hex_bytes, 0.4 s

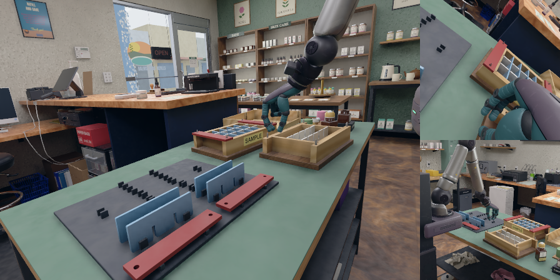R 186 159 687, -2 100 1, -70 -2 71, 14, tips 15 32 125, 24 61 126, 6 61 125, -10 40 66, -22 39 60. Base. Camera 291, -2 26 97, 100 8 0

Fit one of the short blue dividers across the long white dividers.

CBD83080A8057FB7CED8A800800800800800800800800800800800800800800800800800800
